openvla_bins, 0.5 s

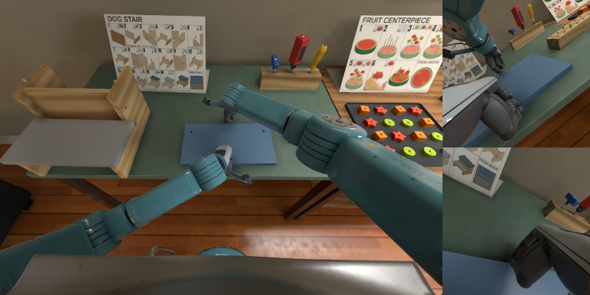R 29 -105 740, -19 60 78, 38 -69 62, 0, tips 21 44 80, 19 39 121, 6 43 74. L 28 67 621, 20 52 83, -5 85 -52, 0, tips 21 -44 80, 17 -51 126, 6 -44 75. Base. Camera 1371, 0 -56 -83

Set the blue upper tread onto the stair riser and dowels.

128 122 132 128 128 128 0 128 128 128 126 137 133 128 128 128 128 134 124 128 128 128 0 128 128 128 129 132 127 128 128 128 128 128 128
